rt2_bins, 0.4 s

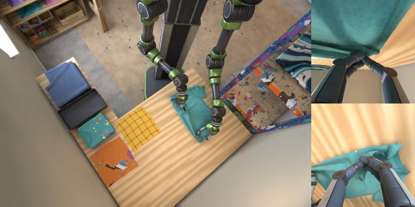R 426 7 80, 15 1 -99, -95 -29 -15, 0, tips 0 -4 146, 12 0 145, -12 8 148. L 653 159 39, 39 -58 -71, 83 56 0, 0, tips 0 7 145, 12 -4 147, -12 -3 146. Base. Camera 826 -263 1399, -30 7 -95, 1 100 7

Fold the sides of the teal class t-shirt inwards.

0 132 108 147 130 121 118 255 128 128 128 128 128 128 128 128 128 128 128 128 128 128 128 255 128 128 128 128 128 128 128 128 128 128 128 128
